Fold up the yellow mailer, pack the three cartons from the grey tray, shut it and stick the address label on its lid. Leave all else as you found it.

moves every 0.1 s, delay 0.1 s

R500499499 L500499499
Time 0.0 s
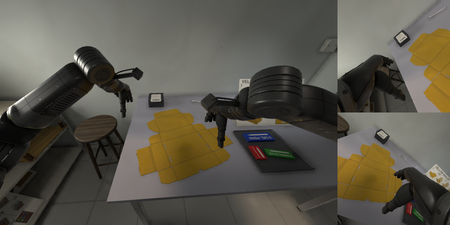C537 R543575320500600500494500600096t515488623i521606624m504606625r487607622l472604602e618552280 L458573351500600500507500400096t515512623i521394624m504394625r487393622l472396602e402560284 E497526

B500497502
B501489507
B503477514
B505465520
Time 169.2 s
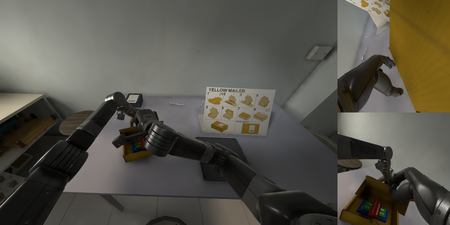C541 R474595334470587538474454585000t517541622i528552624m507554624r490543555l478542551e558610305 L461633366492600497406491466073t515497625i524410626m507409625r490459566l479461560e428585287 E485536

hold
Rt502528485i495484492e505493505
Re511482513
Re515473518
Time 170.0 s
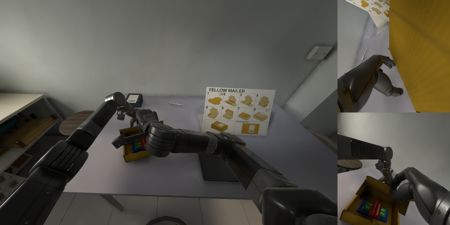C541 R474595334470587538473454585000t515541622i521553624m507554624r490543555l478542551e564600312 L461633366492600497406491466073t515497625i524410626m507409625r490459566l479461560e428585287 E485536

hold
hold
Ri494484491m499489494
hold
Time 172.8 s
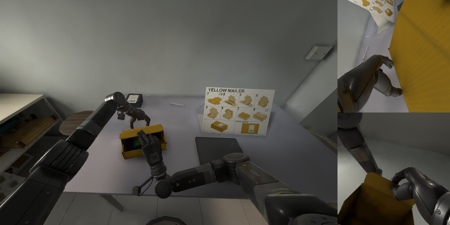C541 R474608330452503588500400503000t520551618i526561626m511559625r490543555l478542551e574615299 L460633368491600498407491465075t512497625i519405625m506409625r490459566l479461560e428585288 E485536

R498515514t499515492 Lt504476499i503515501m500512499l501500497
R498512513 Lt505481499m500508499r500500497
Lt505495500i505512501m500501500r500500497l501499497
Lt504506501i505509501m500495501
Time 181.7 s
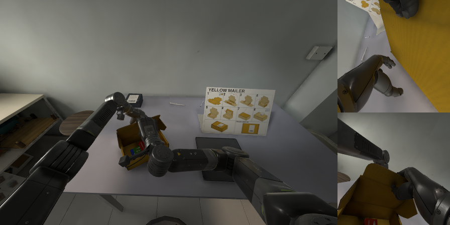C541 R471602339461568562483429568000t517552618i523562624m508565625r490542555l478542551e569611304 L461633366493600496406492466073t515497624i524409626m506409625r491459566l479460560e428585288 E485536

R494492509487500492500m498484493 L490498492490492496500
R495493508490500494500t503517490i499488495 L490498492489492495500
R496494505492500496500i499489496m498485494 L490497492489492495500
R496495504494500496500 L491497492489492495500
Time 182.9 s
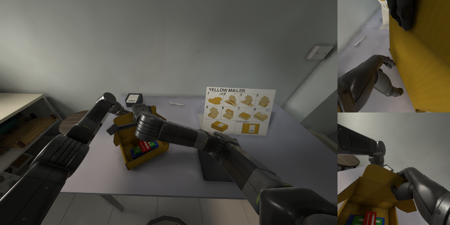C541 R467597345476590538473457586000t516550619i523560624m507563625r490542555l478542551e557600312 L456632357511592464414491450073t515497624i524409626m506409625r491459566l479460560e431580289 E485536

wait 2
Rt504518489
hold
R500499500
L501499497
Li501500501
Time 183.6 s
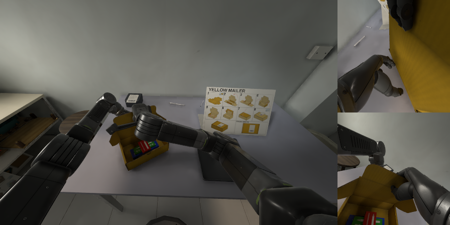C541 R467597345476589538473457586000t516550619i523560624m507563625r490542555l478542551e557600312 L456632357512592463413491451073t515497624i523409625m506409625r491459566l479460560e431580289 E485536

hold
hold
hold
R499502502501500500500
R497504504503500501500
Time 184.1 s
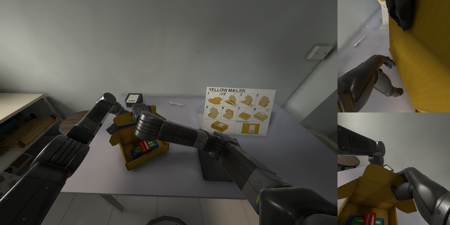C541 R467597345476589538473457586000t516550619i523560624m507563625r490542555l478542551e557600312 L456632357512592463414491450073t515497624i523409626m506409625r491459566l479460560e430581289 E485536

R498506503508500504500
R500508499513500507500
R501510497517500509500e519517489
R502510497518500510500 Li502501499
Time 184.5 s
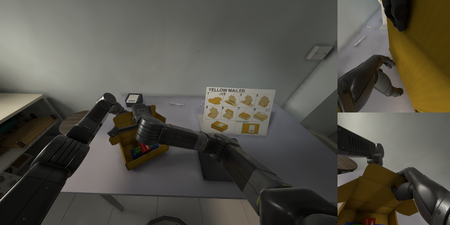C541 R466597347472584546475447581000t516550619i523560624m507563625r490542555l478542551e559602311 L456632357512592463414491450073t515497624i523409626m506409625r491459566l479460560e430581289 E485536

R501510498518500510500t504519488
R501511498517500510500
R501511498518500510500
R501511499518500510500
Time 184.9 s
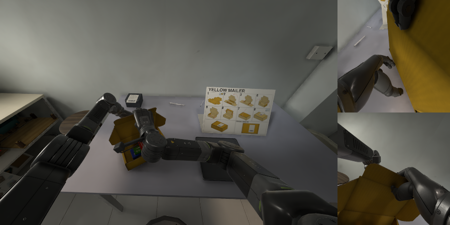C541 R467598346461567564484427566000t516550618i523560624m507563625r490542555l478542551e565608307 L456632357512592463414491450073t515497624i523409625m506409625r491459566l479460560e430580289 E485536

R500511499518500510500e511514485 Li503501501
R500511500518500510500e508512487
R500511500518499510500e505511488
R500512501518499510500e502512489
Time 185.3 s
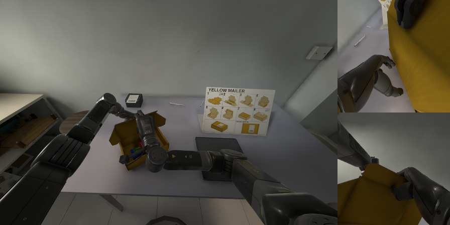C541 R467599346454544577495412548000t516550618i523560624m507563625r490542555l478542551e568614302 L456633358512592464414491450073t515497624i523409625m506409625r491459566l479460560e430580290 E485536

R499512501518500510500e498510491
R499512501518500510500
R499512502518500510500
R499512502517499510500 L501499498
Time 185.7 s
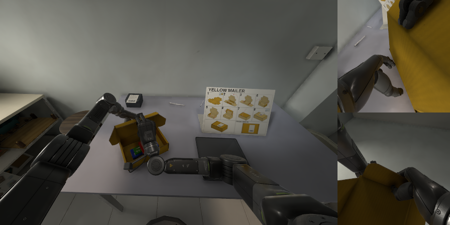C541 R467600346449518584508404525000t516551618i523561624m507563625r490542555l478542551e568617298 L456632358512592464414491450073t515497624i523409625m506409625r491459566l479460560e430580290 E485536

R498512502517500510500
R498511502516500509500 Li503502500
R498509502511500506500
R499507501t503517490i498487496m499484493
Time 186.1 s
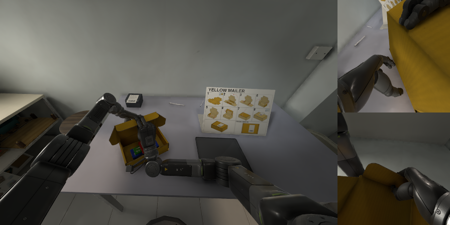C541 R466601347448492585521402503000t516551618i523561624m507564625r490543555l478542551e563619297 L456632358512592464414491450073t515497624i523409625m506409625r491459566l479460560e430580290 E485536

Li504502500
hold
hold
R501505498495500497500t502509495i499493498m499491497
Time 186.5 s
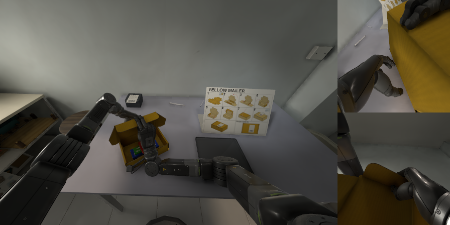C541 R466601347449486585523403498000t516552618i523562625m508564625r490543555l478542551e562619297 L456633358512592464414491450073t515497624i524409625m506409625r491459566l479460560e430580290 E485536

R502503496491500494500t500500499i500499500m500499500
R502502495486500492500t500499500i500501500m500501500
R501500496484500491500t500498500i500501499 L500496498501501500500t500497500i501505500m500503500
R500499497484500491500t500497500i500500499m500500499e511498500 L494486501506500503500t500492500i500509500m500508500
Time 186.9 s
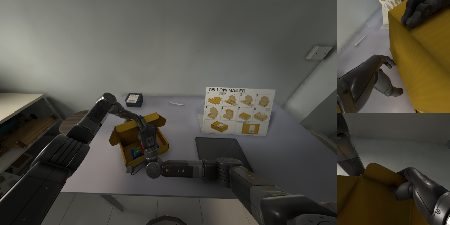C541 R467602345448500586517402510000t516551618i524565625m508568626r490543556l478542551e565619296 L456633358512592464414491450073t515497624i525410625m506409625r491459566l479460560e430580289 E485536

R500498498485500491500t500496501i499500500m500500499 L488474503511499505500t500488500i499513500m500512500
R500498498486500491500t499483504i499508500m499506499r500499504l500499503 L477471497515498503500t500489500i499512500m500512500
R500498498486500492500t499474506i500516500m499513499 L469478485515497498500t500490500i499505500m500505500
R500498498486500492500t499469505i500523499m498518499r500498507l501498506 L461485474515496494500t500497500i500504500m500505500
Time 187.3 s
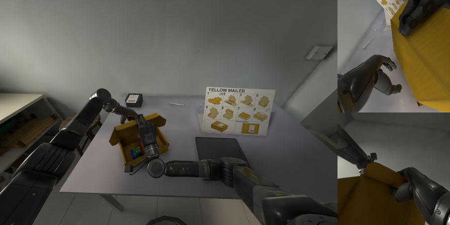C541 R467602345449522583505404529015t516541620i523571625m508572625r490542557l478541552e569619296 L450625358508597477415494447048t515485624i524423625m506422625r491459566l479460560e420584285 E485536

R500497497486500492500t499473503i500525498m499516500r500499506l501499504 L457487468516495493500t500497500e443530447
R500496497485500491500t500482501i499520498m499508500r500500504l500500503 L454487464518495493500t500500499i500501500m500502500e446526441
R501495497484500491500i499513499m500500501r500500502l500500502 L458487462519497496500t501489498i499506499m500505498r499500498l500500499
R501495498485500491500t500496500i500502500r500500502 L465487462519499500500t500499500i500501500m500501500r499501500l500501500
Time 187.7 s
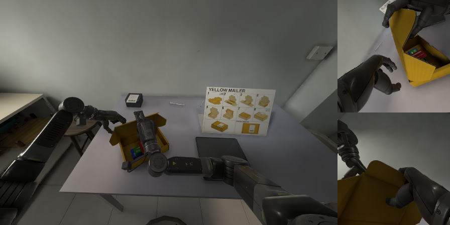C541 R468602344453543577495411546069t515510624i523599623m506589625r490541564l478540557e570618297 L435620347516599500419513443041t515482624i524425625m506425625r491459566l479460560e399596266 E485536

R501497497488500493500t500498500i501492502 L471488462520500504500t500493499i500504499m500504499r500500499l500500499
R501498498492500495500i501488502r500500502l501500501 L475489463520500506500t500504501i500497501m500498501r500500501l500500501
R501499498i501489502r500500502l501500501 L481490463519501507500
R502499497i500492501 L488492463519501508500t500504501
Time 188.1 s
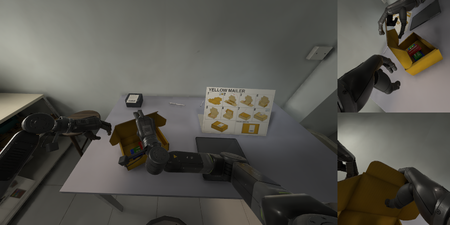C541 R468602343457557570488420559067t515507624i524593625m506586626r490540566l478539559e568616300 L424616334511596526418523447035t515477624i524427625m506427625r490460566l479461559e386601244 E485536

R504495494i500495500 L498494464518501510500
R506491491i500496500e502497502 L507495465518501511500
R507488489i500498500 L514496466517501511500
R508487488 L517498466517501511500
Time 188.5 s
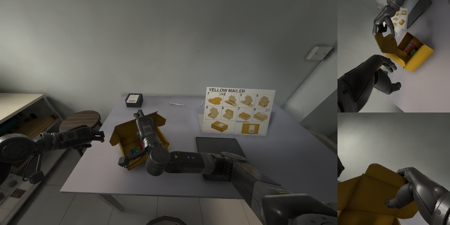C541 R469600341458558570488420559064t515507624i524586625m506586626r490540567l479539559e569616300 L423613322499588548414524454040t515480624i523426626m506426625r490459566l479461560e380601223 E485536

R510484485i500501500r500500499 L519499466517501512500
R511480482 L519498466518501512500
R512478480 L519498466518501512500
R511480482e497497504 L517498470516501510500
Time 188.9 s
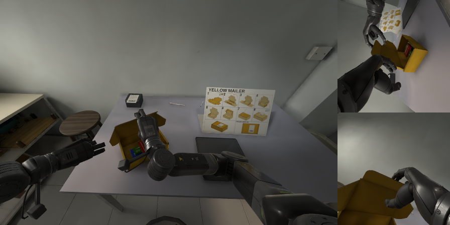C541 R472594336458558570488420559064t515507624i524586625m506586626r490540566l479539559e569615301 L429612310487574566411520460040t515480624i523426626m506426625r490459566l479461560e378597206 E485536

R507487489 L512498482509501506500
L505499493503500503500
hold
R501500501
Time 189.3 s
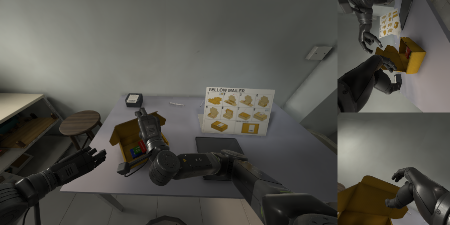C541 R474590332458558570488420559064t515507624i524586625m506586626r490540566l479539559e569614302 L432611304482564574409518463040t515480624i523426626m506426625r490459566l479461560e379596196 E485536

L501500501500500500500
hold
hold
R502500500 L501499500
hold
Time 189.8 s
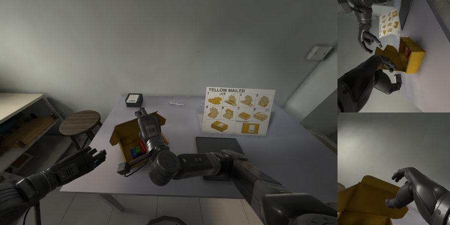C541 R474590332458558570488420559064t515507624i524586625m506586626r490540566l479539559e569614302 L432611304482564574409518463040t515480624i523426626m506426625r490459566l479461560e379596196 E485536

hold
hold
R510499503503495496500t500504500i500496500m500496500 L507501505505500503500
R518498504506489492500t500510500i500491500m500490500 L514503510510499506500
R525498506508485489500t500512500i500488500m500488500 L519504513513499508500
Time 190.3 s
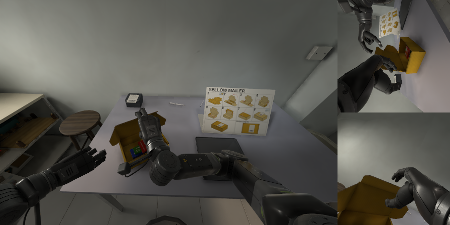C541 R475590332457558570486420558063t515508624i524586625m506586626r490540566l479539559e571614302 L432611305482563575409517463040t515480624i523426626m506426625r490459566l479461560e380597196 E485536

R524499504508484489500i500496500m500496499r500500499 L519503513513499508500
R523499504508484489500t500499500i500499500m500498500r501500500 L512502508509499505500
R522498504509484488500t500501500i500498500m500498500r500500501e555461494
R523498505509484488500t501511498i499492499m500492499r500500499l500500499e553458490 L501500500
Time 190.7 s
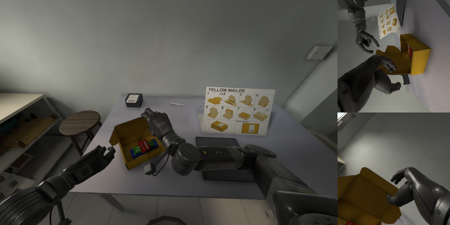C541 R483590333452557567464418544044t515518624i524577626m506577625r490540566l479539559e591603302 L438612310475549584408515464040t515480624i523426626m506426625r490459566l479461560e388611199 E485536

R523498505508484489500t500501500i500498500m500498500r499500500l500500501e549459487
R523500505508484489500t500506499i500496499m500497499r500500499l500499500
R522499505508484489500t499496501i500502501m500503501r500500501l500500501
R521500505508484488500i500501500
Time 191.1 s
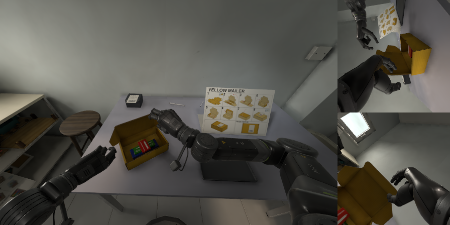C541 R491589335447557563445421525035t515522624i524573625m506572625r490540566l479539559e609589298 L438613310475548584408515464040t515480624i523426626m506426625r490459566l479461560e389612198 E485536

R520501506508484489500
R519504507508484489500t500498500
R518506508509484489500
R516508509510485489500
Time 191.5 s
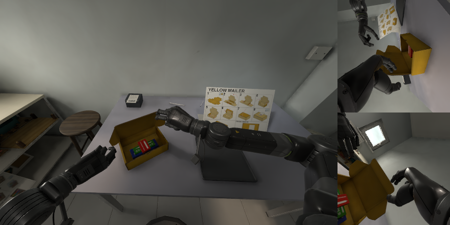C541 R499590337443558558430428504039t515520624i524574625m506574626r490540566l478539560e620577292 L438613310475548584408515464040t515480624i523426626m506426625r490459566l479461560e389612198 E485536

R514510509512487489500
R512513510514488489500
R510515510515488489500
R509517511514489490500
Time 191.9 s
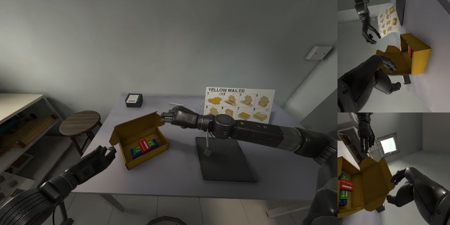C541 R504594341441557557422440480039t515519624i524574625m506574626r490540566l478539560e623570290 L438613310475548584408515464040t515480624i523426626m506426625r490459566l479461560e389612198 E485536

R508518512514489490500
R508520513514489490500
R507521513515489490500
R507521513515489490500
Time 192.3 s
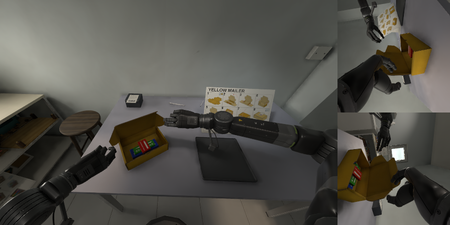C541 R508600345440554559420457458039t515519624i524574625m506574626r490540566l478539560e622570291 L438613310475548584408515464040t515480624i523426626m506426625r490459566l479461560e389612198 E485536

R506521513515489489500
R507520514515489489500
R506519513514490490500
R505513508509493493500
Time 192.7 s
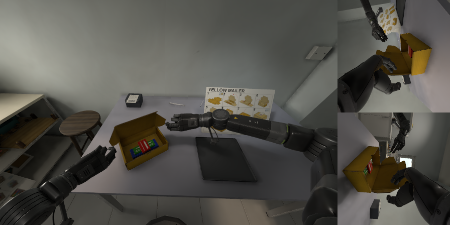C541 R510608350438550561423477440039t515519624i524574625m506574626r490540566l478539560e619571294 L438613310475548584408515464040t515480624i523426626m506426625r490459566l479461560e389612198 E485536

R502506503
hold
hold
hold
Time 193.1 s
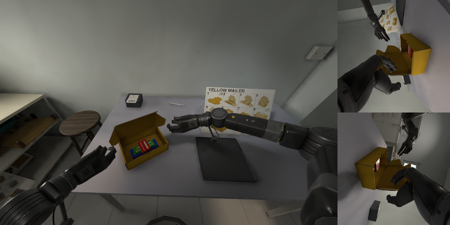C541 R511612352437549561426487434039t515519624i524574625m506574626r490540566l478539560e618572295 L438613310475548584408515464040t515480624i523426626m506426625r490459566l479461560e389612198 E485536

hold
R499499500
R498499500 L499500502
hold
R498499500
L500499500
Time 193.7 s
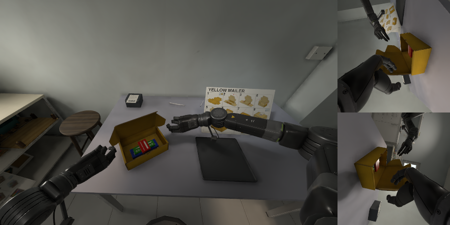C541 R511612352437549561426487434039t515519624i524574625m506574626r490540566l478539560e618572296 L438613310475548584408515464040t515480624i523426626m506426625r490459566l479461560e389612199 E485536

hold
R500499500
R495499503t500505500i500496500m500494499 L501499505t500494500i500506500m500505500
R486499507 L503499514
R478500511t500505500i500496500m500494500 L504499523i500506500m500505500
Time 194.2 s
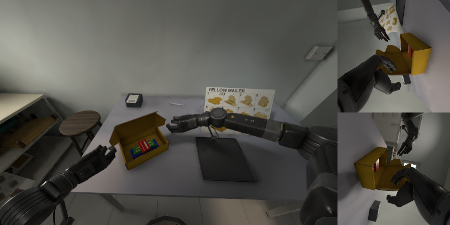C541 R510612353437549561426487434038t515520624i524573625m506573626r490540566l478539560e617572296 L438613311475548584408515464038t515479624i523427626m506427625r490459566l479461560e389612199 E485536

R474501513t500504500i500496500 L505499528t500497499i500503499m500501499
R474501514t501508498i500496499m500497499r500500499l501500499 L505499528t501487497i500507498m500506498r500500498l500500498
R475500514t500501500i500499500m500499500l501500500 L506498527t500498500i500502500m500501500r500501500l500500499
R480499510t500506499i500497500m500496499l500500499 L504498521t500491498i500505499m500505499r500500498l500500498
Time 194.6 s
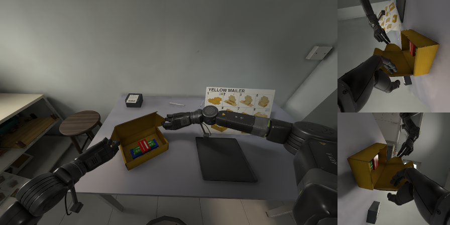C541 R502612357437549561426487434025t515527624i524567625m506567625r490540566l479539560e611573302 L440613320475548584408515464024t516472624i523434625m506432624r490459566l479461560e391617210 E485536

R489499505t501515496i499493498m499492497r500500497l500500498 L503498511t499506501i500497501m500499501r500500501l500500501
Rt500501500i500499500m500499500r500500501l500499500 L501499503
Rt499494502i500502501m500504502r500500501l500500501
Ri501500502m500504502 Lt500498501i500504500m500504501
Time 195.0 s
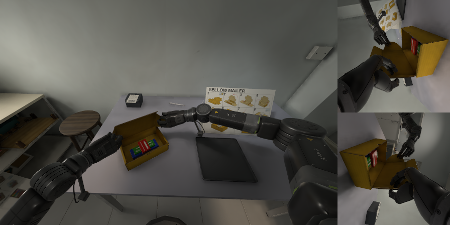C541 R497612360438549561426487434010t516536622i523562624m506562623r490540564l479539558e606574306 L441612326475548584408515464022t515471623i523434625m506434625r490460566l478461559e393618216 E485536

hold
Rt500499500i500495500 Li500505500m500505500
Ri500494500 Lt500495500i500505500m500506500
Ri500494500 Lt500495500i500505500m500506500
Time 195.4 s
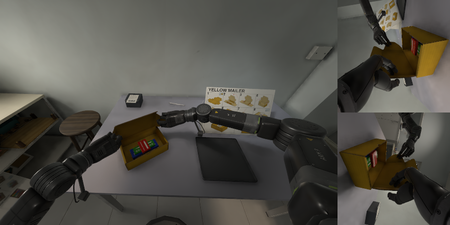C541 R497612360437549561426487434022t515527625i524562626m506566625r490540566l478539560e606574306 L441612326475548584408515464016t515469624i523438625m506438626r490460566l478461560e393618216 E485536

Ri500494500 Li500505500m500505500
Ri500493500 Li500505500m500501499
Ri500493500 Lt500500499i500505500
Rt501514497i498493497m500493498r500500499l501500499 Li500505500
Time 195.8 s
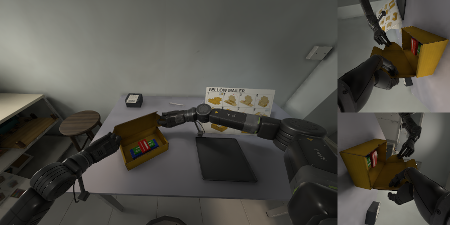C541 R497612360437549561426487434018t515528624i524555626m506566625r490540566l478539560e606574306 L441612326475548584408515464009t515466625i524444626m506441626r490460566l478461560e393618216 E485536

Rt500503500i499497499m500498500r500499500l501500500 Lt501492498i499503499m500505498
Rt500504500m500496500r500500501 L500499499t502478493i498508496m500511495r500500497l501500498
Rt500496501i501502501m500497501 Lt504467486i497512493m499516492
Lt504467484i497513493m498519490r500500497l501500497
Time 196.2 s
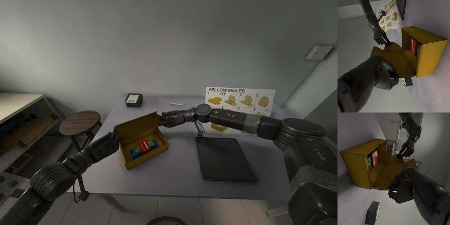C541 R497612360437549561426487434008t515533624i523550625m506562625r490540566l479539559e606574306 L441612326475548584408515464002t515463624i523450624m506441625r490460566l478461559e393618216 E485536

Rm500495500r500500499 Li497514493m498519490r500500497l501500497
Rm500495500r500500499 Lt504471485i497516492r500500497
Rm500495500 Lm495516492r500500497l500500498
Rm500495500 Lr500500497l500500498
